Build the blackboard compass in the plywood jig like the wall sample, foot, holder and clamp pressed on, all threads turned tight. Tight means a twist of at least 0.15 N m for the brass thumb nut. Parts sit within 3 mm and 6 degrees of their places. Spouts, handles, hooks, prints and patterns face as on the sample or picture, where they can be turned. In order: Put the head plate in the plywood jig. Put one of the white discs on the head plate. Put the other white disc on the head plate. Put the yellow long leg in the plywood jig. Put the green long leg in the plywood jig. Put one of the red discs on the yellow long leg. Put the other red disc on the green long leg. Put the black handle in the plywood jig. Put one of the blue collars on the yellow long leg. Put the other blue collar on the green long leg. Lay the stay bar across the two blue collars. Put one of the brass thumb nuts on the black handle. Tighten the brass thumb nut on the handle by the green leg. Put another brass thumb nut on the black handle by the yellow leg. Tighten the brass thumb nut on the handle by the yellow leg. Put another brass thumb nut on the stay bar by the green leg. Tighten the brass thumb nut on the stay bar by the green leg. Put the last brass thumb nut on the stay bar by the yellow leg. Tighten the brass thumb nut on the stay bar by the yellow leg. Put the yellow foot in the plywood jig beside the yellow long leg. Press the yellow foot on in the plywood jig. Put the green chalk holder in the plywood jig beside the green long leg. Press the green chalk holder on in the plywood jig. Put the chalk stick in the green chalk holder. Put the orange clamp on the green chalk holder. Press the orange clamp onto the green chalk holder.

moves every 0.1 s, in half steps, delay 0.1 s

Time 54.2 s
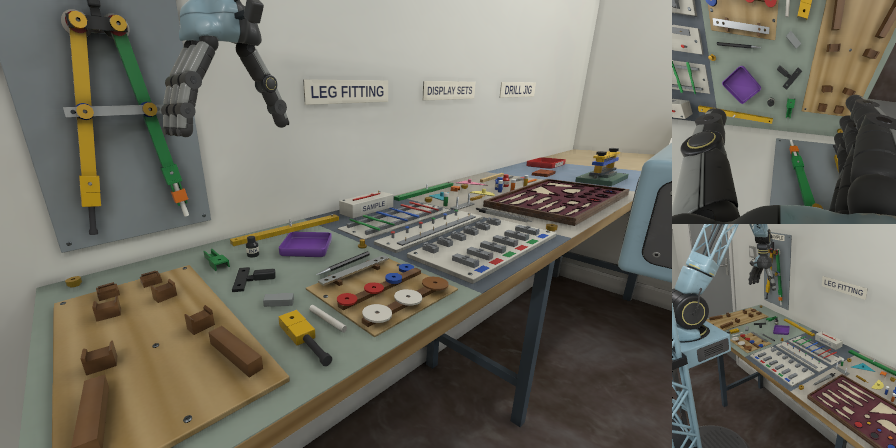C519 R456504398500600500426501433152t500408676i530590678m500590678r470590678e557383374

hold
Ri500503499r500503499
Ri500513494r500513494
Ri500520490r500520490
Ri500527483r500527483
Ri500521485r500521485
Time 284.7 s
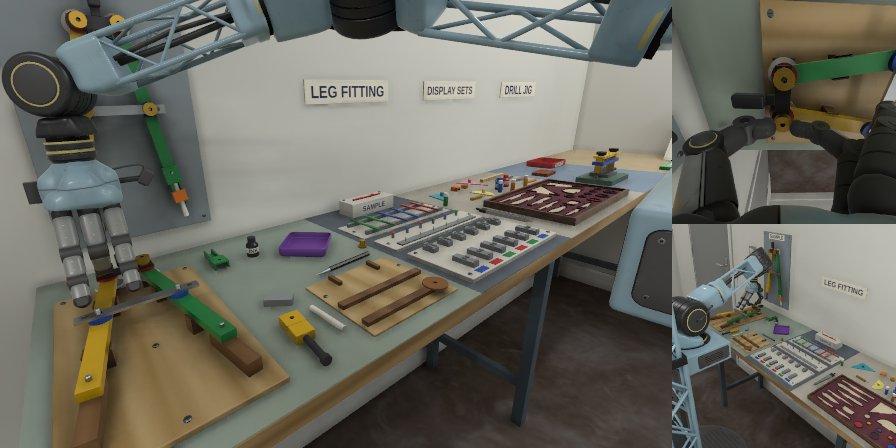C519 R400560380502600498552497415016t500478657i530618663m500517659r470614666e510459392

R501500501500590500500i500493505m500488495r500494504
R501500501500590500500t500508496i500493505m500487494r500497502e500482492
R501502501500588500500
R500502500499588499500i500498501r500498501
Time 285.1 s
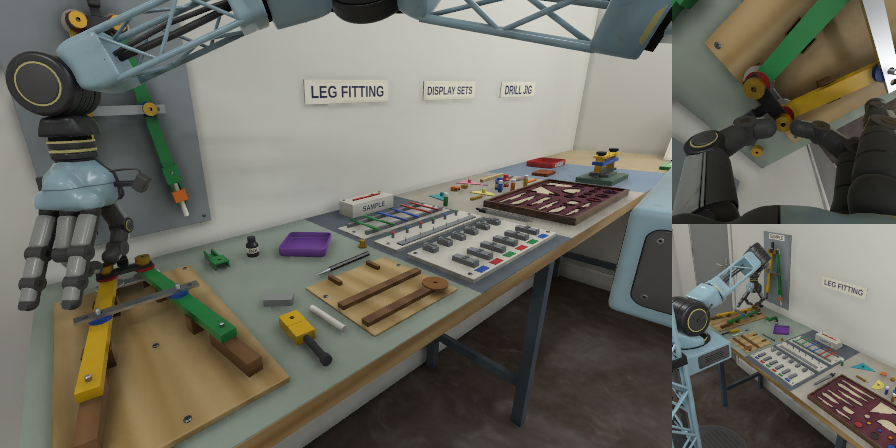C519 R400560380500600498482498402015t500479658i530608670m500517659r470608670e510454389

R500502500500590500500
R500502500500590500500r500497502
R500502500500590500500i500497501r500496502e498482484
R500502500499590499500
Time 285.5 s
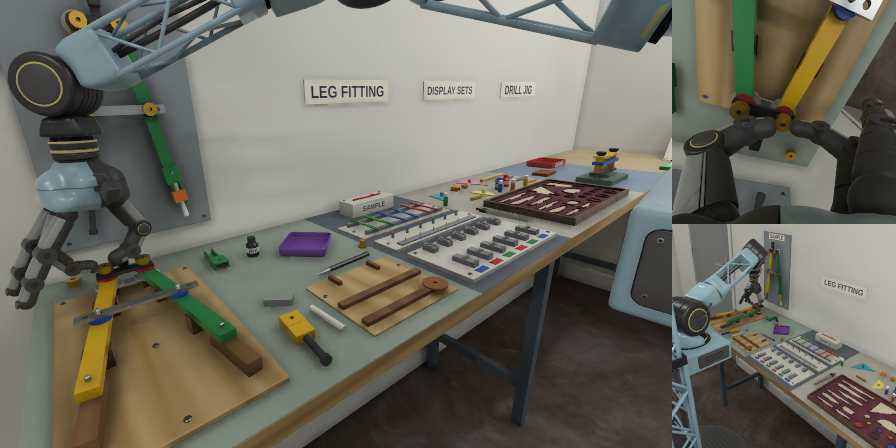C519 R400560380498600499432498426015t500479658i530607671m500517659r470606671e509450386

R500502500499590501500i500495503r500498501
R500502500499590501500i500494503r500497501
R500502500500590500500
R500502500500592500500
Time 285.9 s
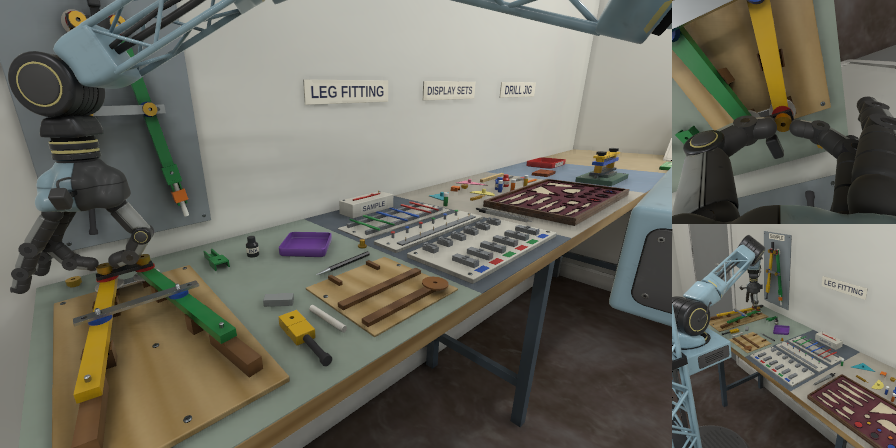C519 R400560380497600500401497490015t500479658i530600674m500517660r470601674e508445380

R500502500500592500500i500497501r500496502e493486473
R500502500500592500500
R500502500500592500500i500497501r500496502
R500502500500594500500
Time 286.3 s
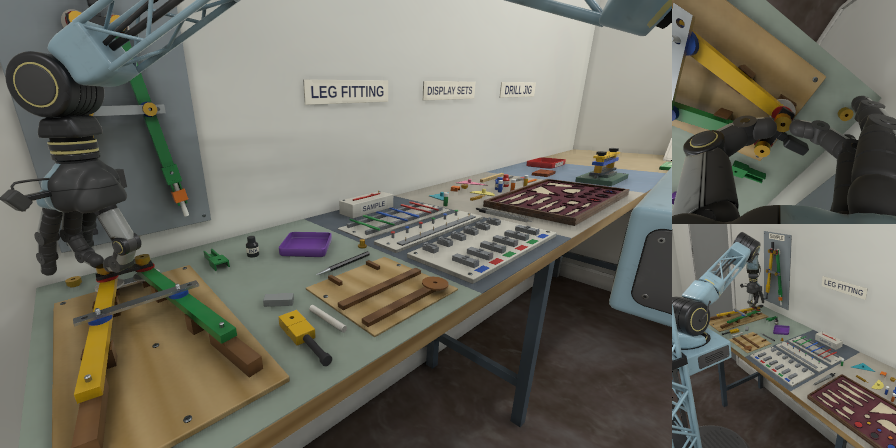C519 R400560381498600501411497546015t500479658i530596676m500517660r470597675e507443376

R500502500500594500500
R500502500500594500500e488496472
R500502500500594500500
R499502501500596500500
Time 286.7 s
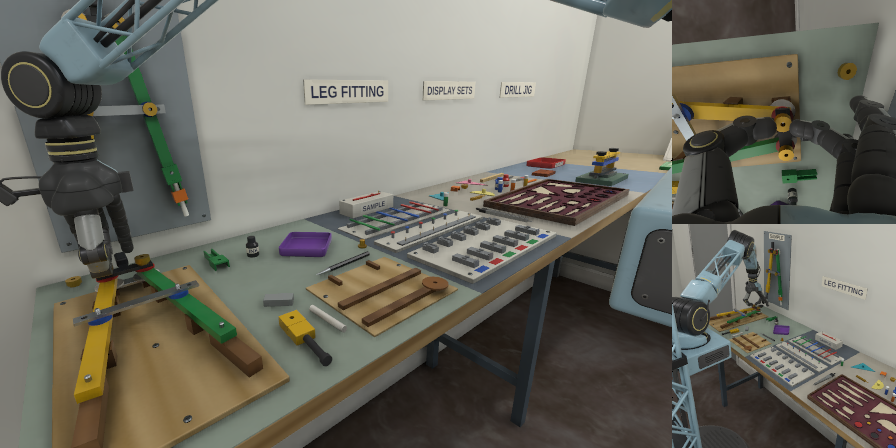C519 R401560381499600502459497591015t500479658i530594676m500517659r470595676e505440369

R499502501500596500500
R499502501500596500500
R499502501500596500500
R499502501501598499500
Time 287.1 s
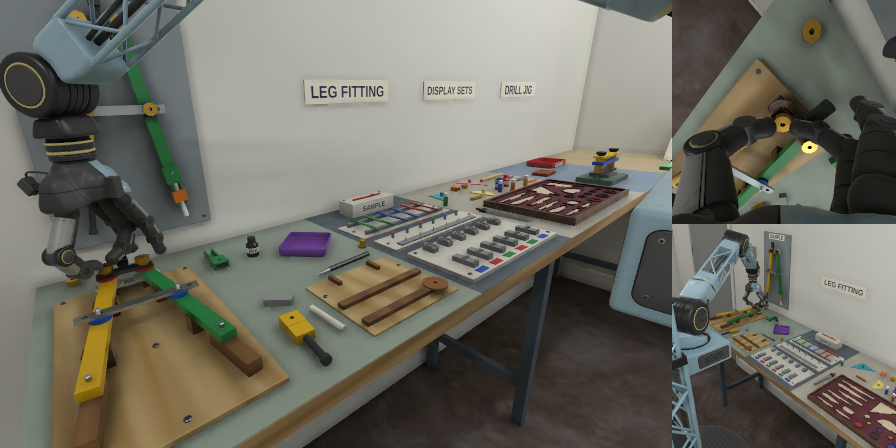C519 R401560381500600502526498596015t500478658i530594676m500517659r470595676e503439362

R497502503500598500500e487508476
R497504503500596500500
R499504504500596500500
R499504504499590499500
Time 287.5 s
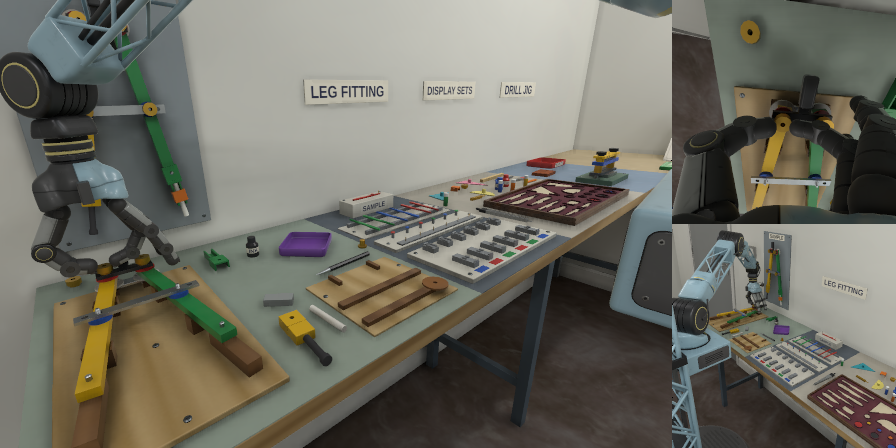C519 R401560380502600501587498550015t500479658i530594676m500517659r470595676e500440355

R499504504499558499500
R499504504501524499500
hold
R499502504500498500500
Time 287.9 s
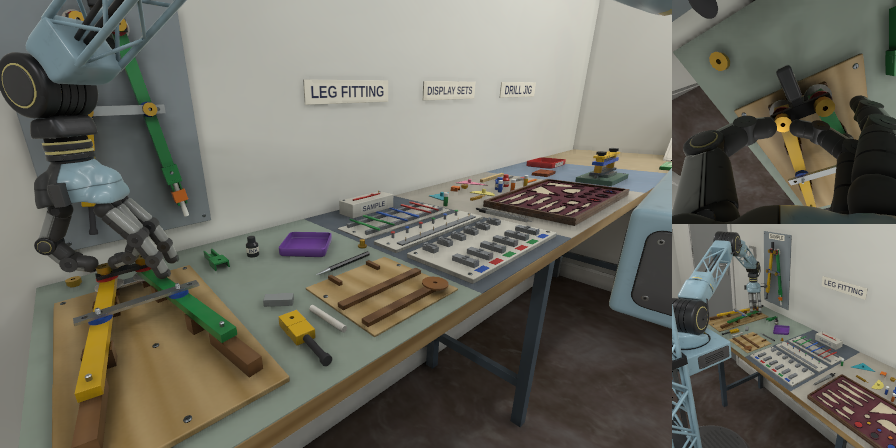C519 R401560380503600501599497516015t500479658i530594676m500517659r470595676e499440352

hold
hold
Rt500506497m500491496
R499502507500494500500t500502499m500497499
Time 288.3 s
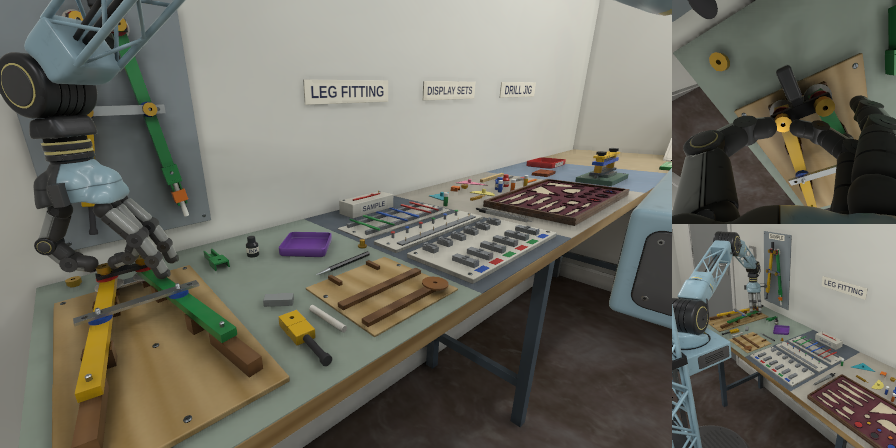C519 R401560380503600500599497517015t500479658i530594676m500517659r470595676e499440353

R499502507500490500500t500499500m500500501
R499502504500480500500m500501500
R500500503500450500500t500498500
R500496500500418500500t500498500m500501500
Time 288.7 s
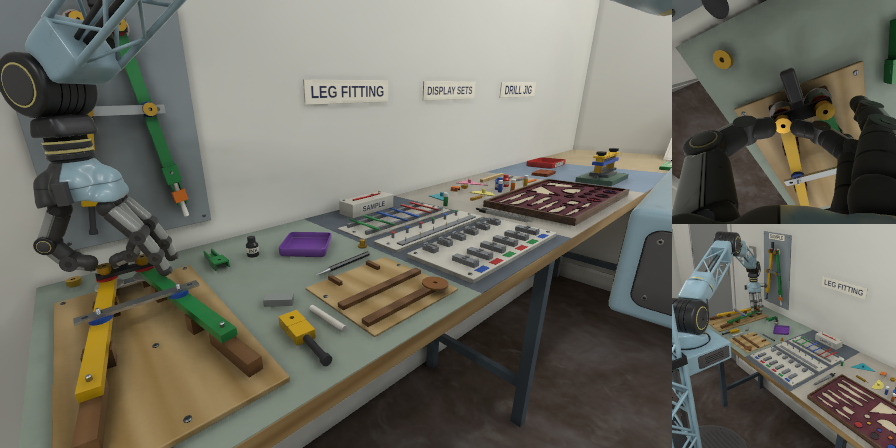C519 R401560381503600501596497527017t500478657i530594676m500518660r470595676e499440353

R501492499500402500500t500496500m500503500e513492532
R503492494500400500500t500495500i500502499m500505500r500502499
R510494490500400500500t500497500i500515492r500515492
R517498477500398500500i500517491r500519489
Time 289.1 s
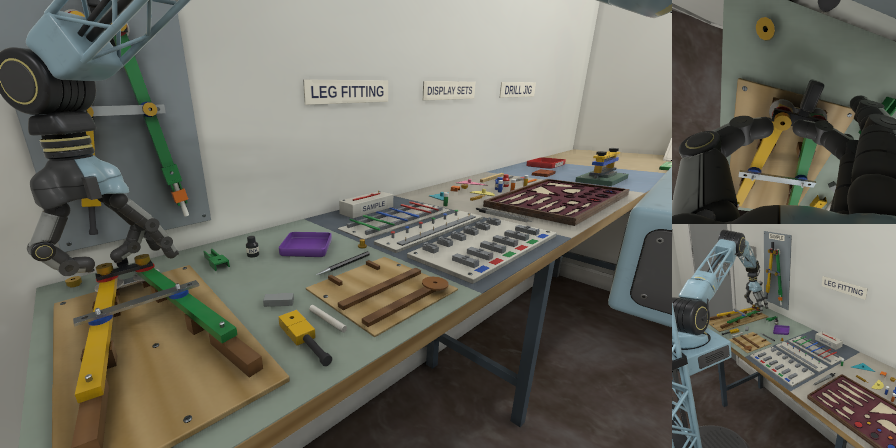C519 R401559380502600502558497582025t500474657i530596676m500522660r470597676e501439359

R521496470500398500500i500516490r500516490
R519498474500398500500i500515490r500514490e522480529
R517500480500400500500i500512491r500511491
R510500487499402501500i500509493r500508493
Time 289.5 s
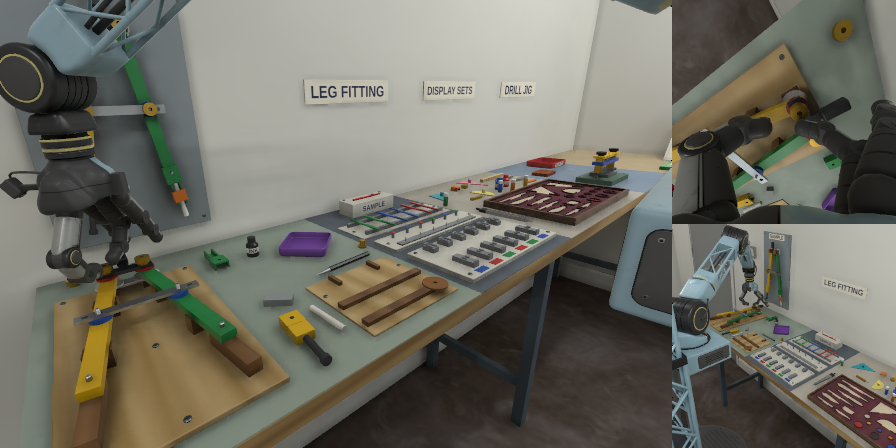C519 R405559375500600503479497598027t500473657i530621660m500523660r470621660e506434365

R507498490499402501500
R503498497500402500500i500504496r500503497
R501500499500404500500i500502498
R497500503499406499500i500502498e509522542
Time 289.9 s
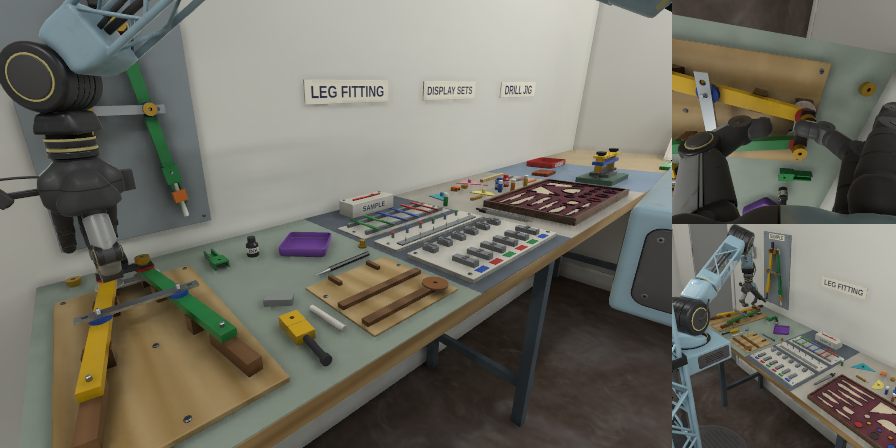C519 R406558373497600502421497561027t500473657i530622659m500523660r470619662e509434371

R490500516500410500500r500503497
R482502527500414500500e502546549
R478500526500416500500r500503497e501550548
R482502524500416500500i500503497r500507494
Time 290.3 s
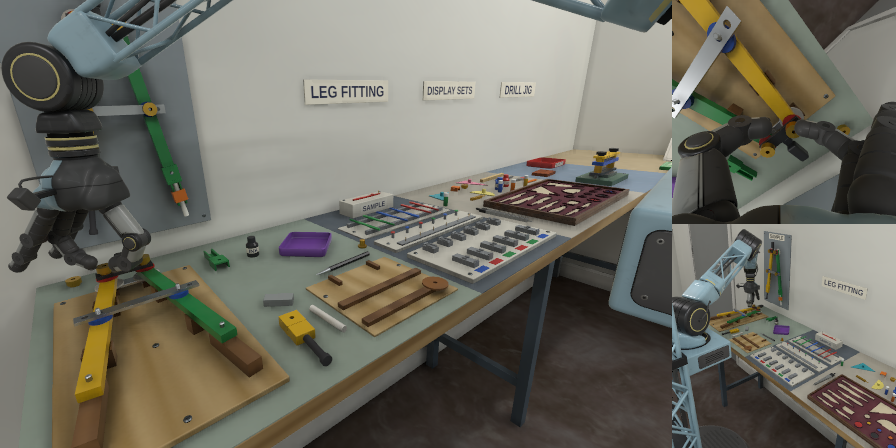C519 R403558377497600501401497510027t500473657i530623659m500523660r470618663e510439378

R486500520500416500500
R492500511500416500500r500507493
R496500507500414500500r500503497
R497498503501412501500r500502498e505526524
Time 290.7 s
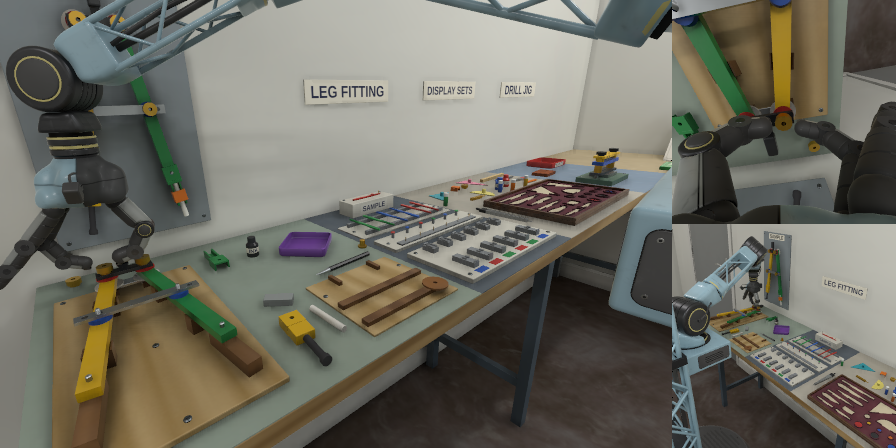C519 R400558380498600498417498445027t500473657i530622659m500523660r470622659e510449386

R500500500501410501500r500503498
R500500500500410500500r500504496
R501500499500410500500r500502498
R500500497500412500500
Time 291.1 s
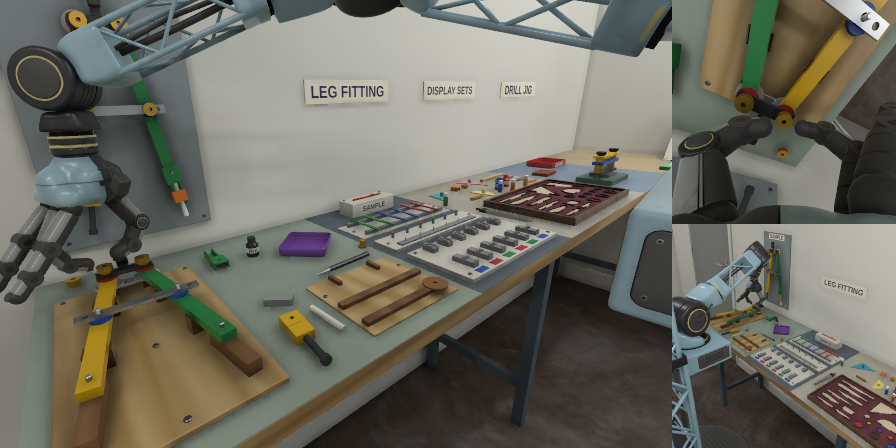C519 R400558380499600498459498409027t500473657i530622659m500523660r470624657e511453390

R500500500500412500500
R500500500500412500500e500526514
R501502501500414500500
R501502501500414500500
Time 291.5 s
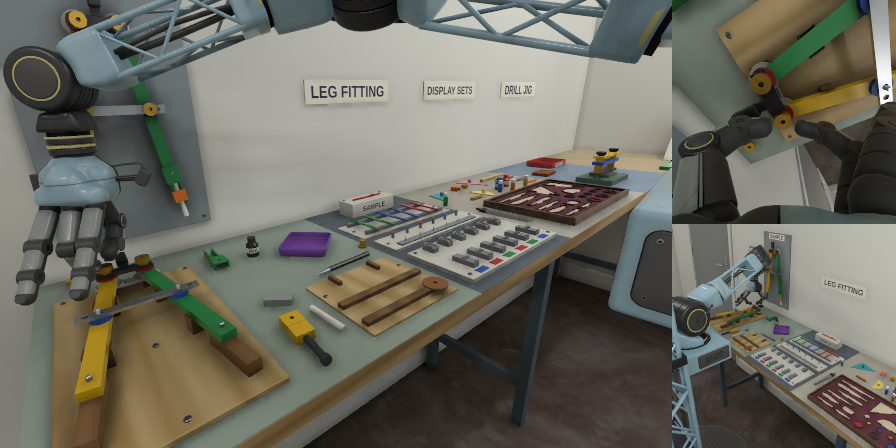C519 R400558380501600497521497402027t500473657i530622659m500523660r470625657e511457392

R501504499501412501500
R500506497501412501500
R500506500500412500500e500528511
R500508500500412500500e502552524
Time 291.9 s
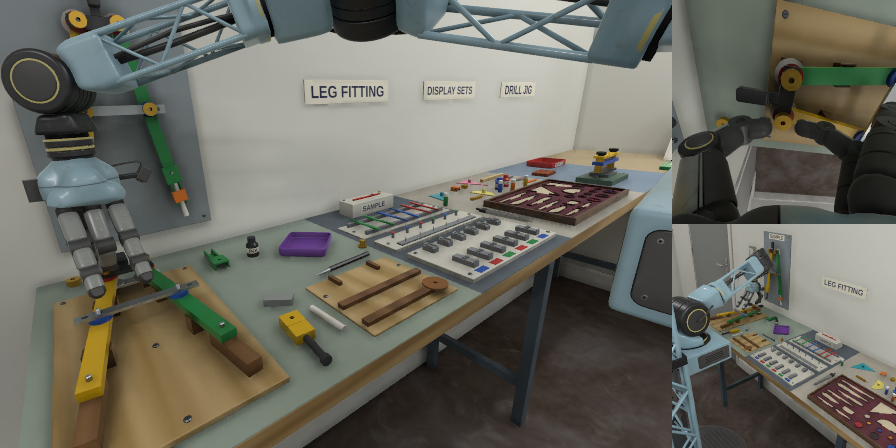C519 R401559380502600499580498440027t500473657i530622659m500523660r470625657e510462394

R500510500500426500500e506560528
R501504501500460500500e506542520
R500500500500488500500
hold
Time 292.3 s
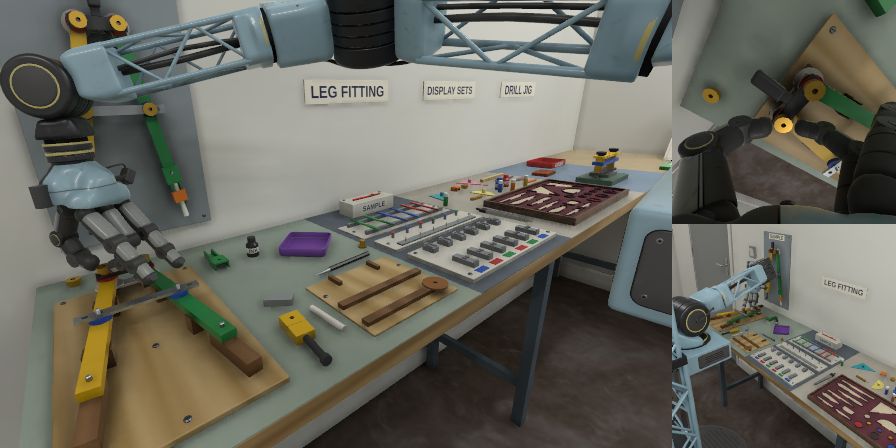C519 R400560380503600499595497470027t500473657i530622659m500523660r470625657e511470398

hold
R500500500500502500500t500503500i500502498m500497500
R500500500500504500500t500505500m500495500
R500500500500508500500
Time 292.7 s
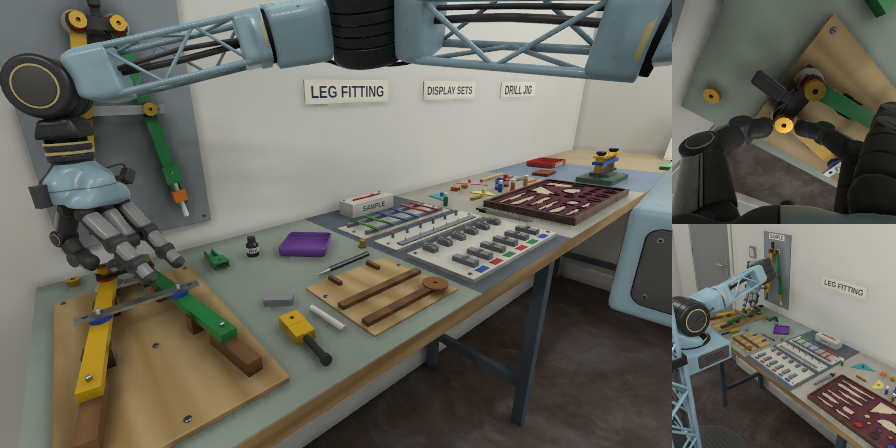C519 R400561380503600499595497469023t500475657i530621660m500521660r470625657e511471398

R500500500500510500500t500504500i500503497m500495500
R500498500500518500500t500499500m500501500
R500500500500528500500t500501499i500502498m500495498r500498502
R501500499500552500500t500504498i500499501m500490495r500493506e497462483
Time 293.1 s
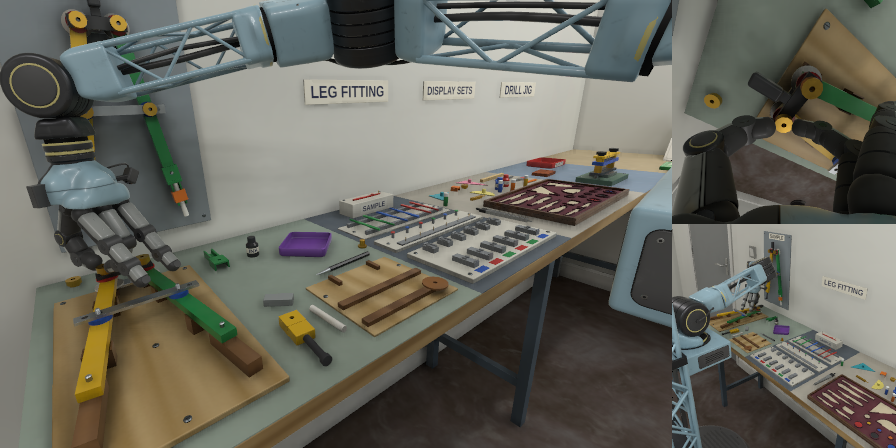C519 R400561380503600499590497457020t500477657i530620661m500520660r470625657e511470398

R501500499500574500500t500506496i500495504m500487493r500493506e494428463
R500496500500588500500t500506497i500493505r500492506e491432461
R499498501500590500500t500508497i500492506m500488495r500492506
R499500501500588500500i500492505r500492506
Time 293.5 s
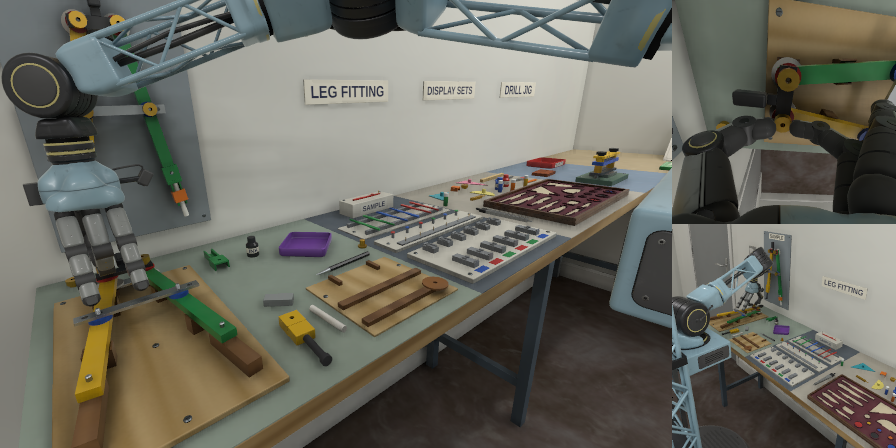C519 R400561380501600498552498415016t500478657i530613666m500517659r470615665e510458391

R500500500500588500500i500492505r500492505
R500502500499588499500i500493504r500492505
R501502501499588499500i500493504r500492505
R501502501500590500500t500506497i500494503m500489495r500492505e500482492
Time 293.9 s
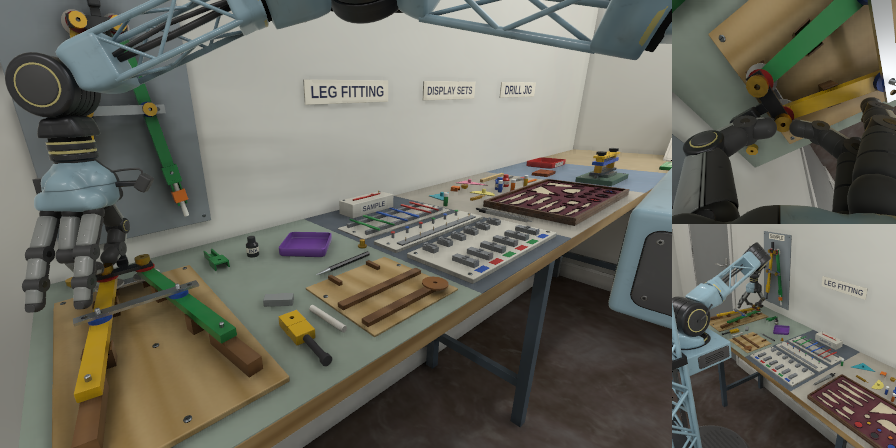C519 R400560380500600498499498400015t500479657i530605671m500517659r470606670e510455389

R501504501500590500500
R501504501497590500500t500507497i500496502
R501504499499588499500i500496502m500488494
R501502499500588500500
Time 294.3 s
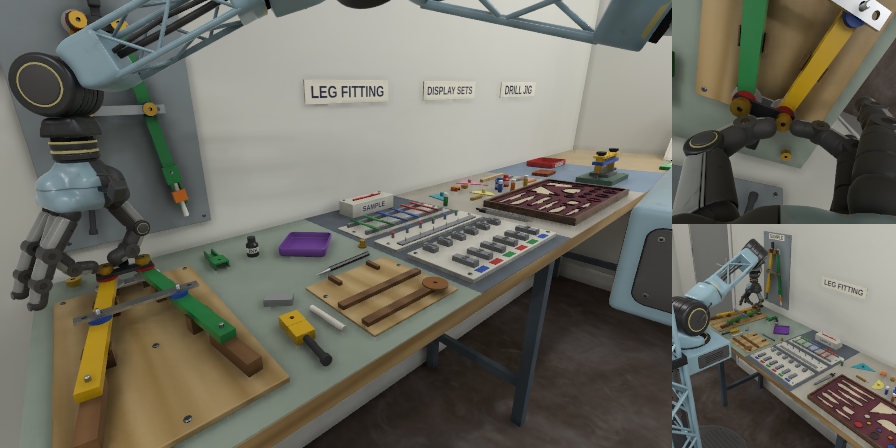C519 R400560380498600498439497421015t500479657i530599674m500517660r470600675e509451386

R501504499500590500500
R501504499499592501500t500509496i500497501m500486494r500499500e497482480
R501504499499592501500
R501504499500592500500
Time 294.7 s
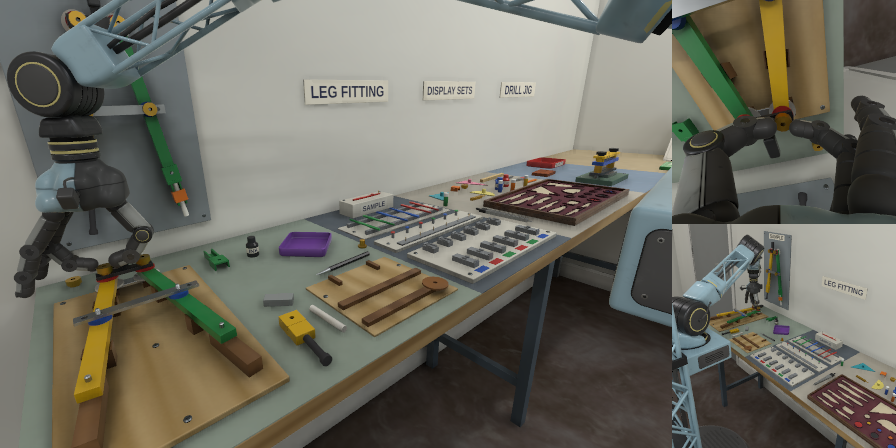C519 R400560380498600500404497473015t500479657i530595676m500517660r470599675e508446381

R501504499499592499500r500497501
R501504499500592500500
R501506499500592500500e493490473
R499506499500592500500
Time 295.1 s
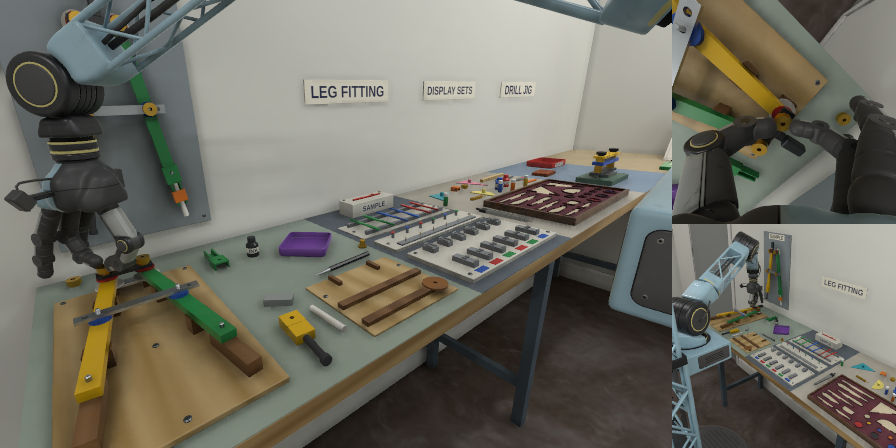C519 R400560381498600502411497545015t500479658i530594676m500517660r470596676e506442374

R499506499500594500500
R499506499500594500500
R499506499500596500500
R499506499500596500500
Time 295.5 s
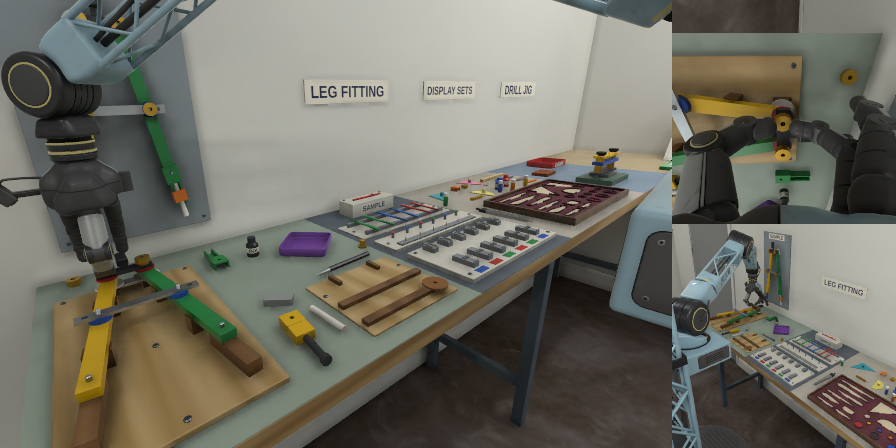C519 R401560381499600502459497591015t500479658i530594676m500517660r470596676e504440367

R499506499500596500500
R499506499500596500500e486504475
R497506500499596499500
R497506500499596499500
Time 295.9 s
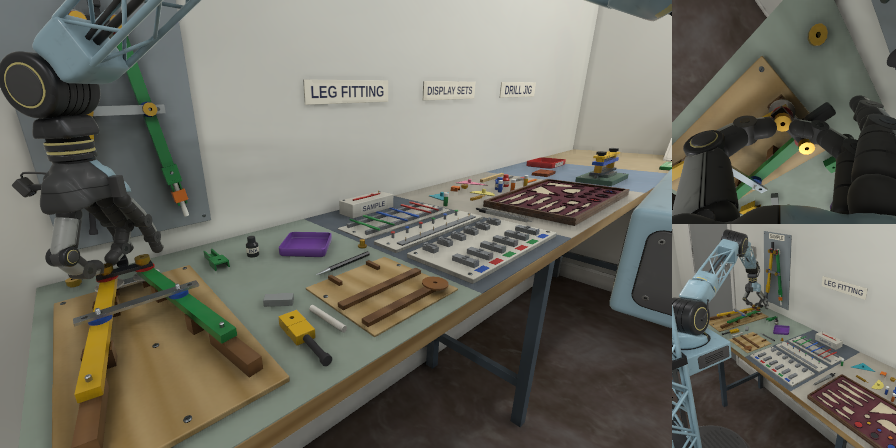C519 R401560381500600503518497598015t500479658i530594676m500517660r470596676e503439362

R497506500500596500500
R497506500501596499500
R499506501501596499500
R500508500500598500500
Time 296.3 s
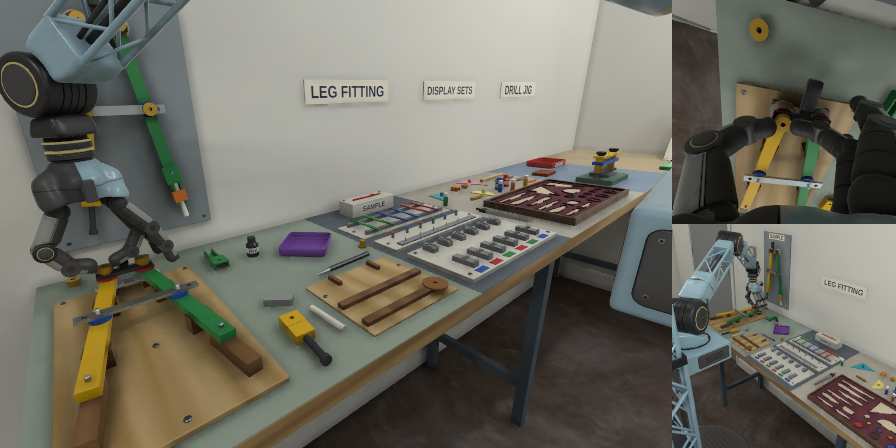C519 R400560381502600502581497558016t500479658i530594676m500518661r470596676e500440354

R503508497499586499500
R501508496499552499500
R501508496
hold
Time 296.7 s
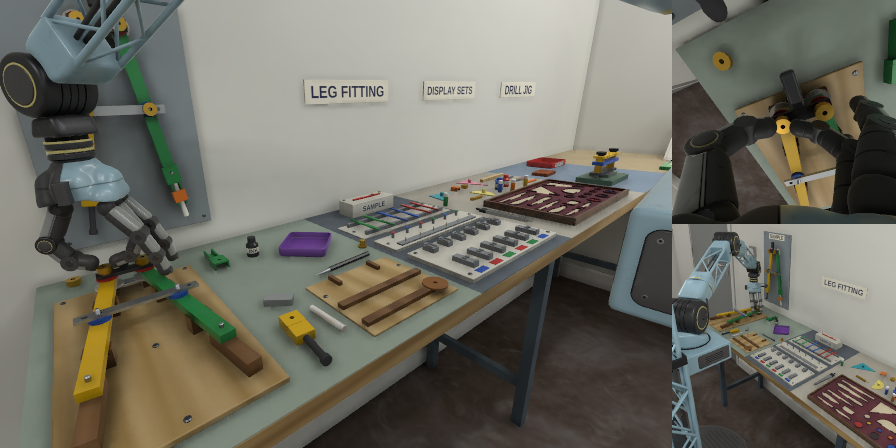C519 R401560381502600500598498521015t500479658i530594676m500517660r470596676e499440351

hold
Rt500506497m500491496r500499500
R501508496501494499500t500501499m500498499r500499500
R501506496501490496500t500499500m500501500r500501500
R500506494500480494500r500501500
R499502496501450493500t500499500
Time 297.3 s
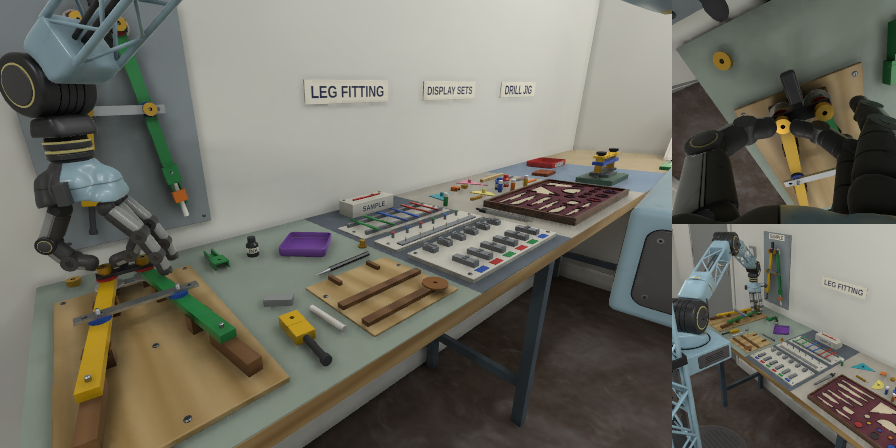C519 R401560381503600501597497524015t500479658i530594676m500517660r470595676e499441351

R500498497503416494500t500498500m500501500e502504516
R500502497504398496500t500495500m500504500
R501510499504396496500t500494500i500513494m500508500r500512494
R501514499504410496500t500496500i500520489m500506500r500517490
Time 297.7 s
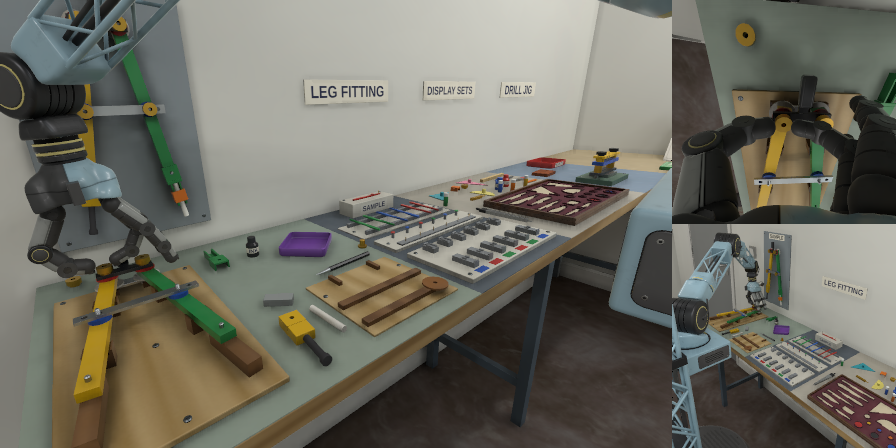C519 R401560381505600506567492574022t500475658i530595676m500521660r470596676e499442354

R500510497503448497500i500522486m500503500r500520487
Rr500515489
Ri500511491r500512491
R500500500500500500500i500507494
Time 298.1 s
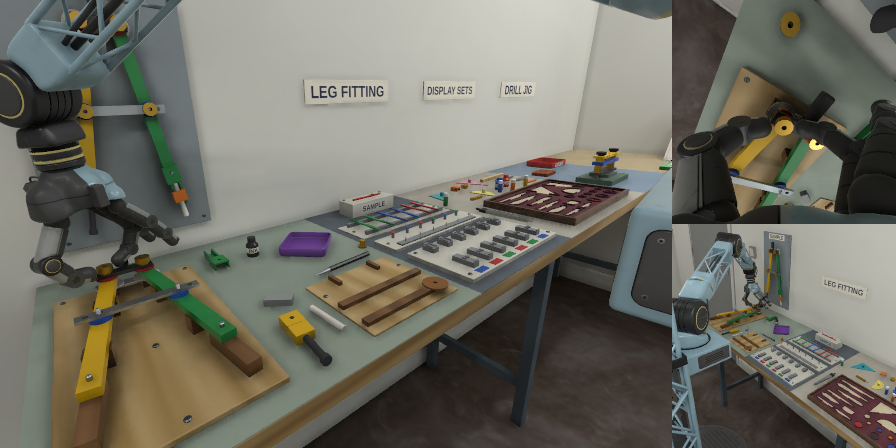C519 R401562380505599510539489591029t500473657i530617663m500525660r470617663e499441354

Ri500505496r500504497
Rm500500501
Rt500503500i500501499m500498500
R503500500t500505500m500495500
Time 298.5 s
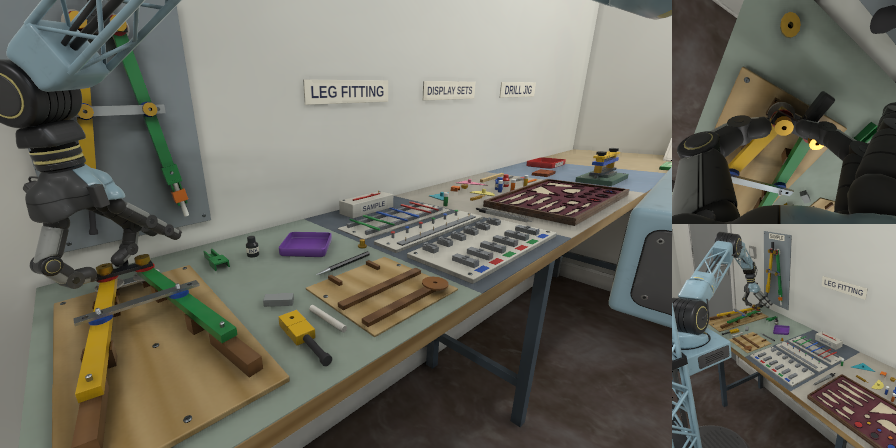C519 R401562380505599510539489591028t500473658i530624657m500524660r470624657e499441354

R504500499t500500501
R504498501t500499500m500495500
Rt500505497i500498502m500492496r500499501
Rt500514493i500494506m500482489r500496503
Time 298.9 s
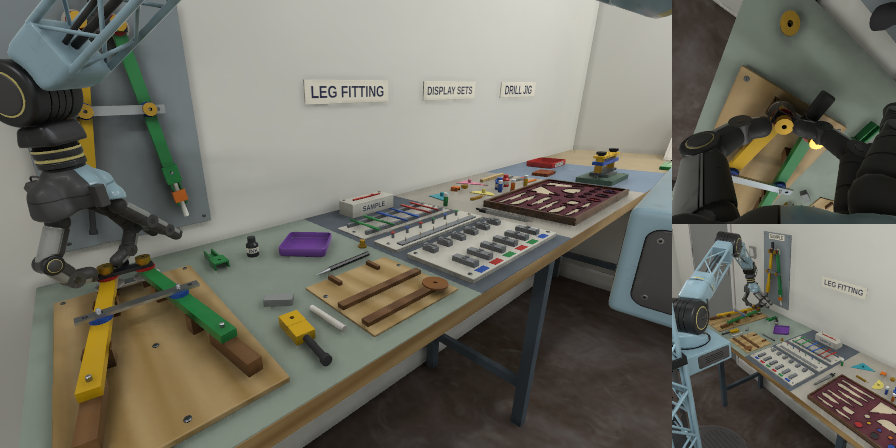C519 R401561380505599510539489591024t500473658i530624657m500520660r470624658e499441354

R500500500500504500500t500521488i500493506m500473481r500492506
R500500500500518500500t500521488i500492506m500472482r500492506
R501500501500532500500t500523487i500492506m500471482r500492506
R501500501501538501500i500492506r500492505
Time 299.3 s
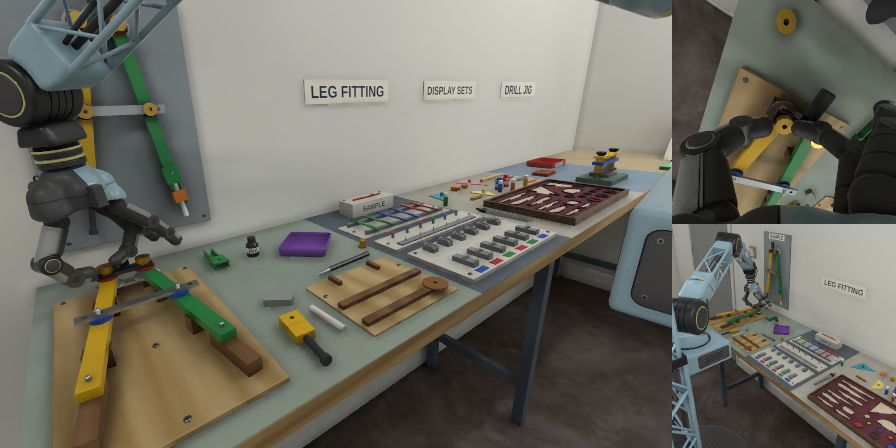C519 R401562380505599509547490588022t500474658i530616664m500519658r470616664e499441354

R500500503503540500500i500492505r500492505
R500500500501540499500t500521488i500492505m500472483r500492505
R499500499500540500500t500519489i500492505r500492505
R500500500500540500500i500492505r500492505e496510501
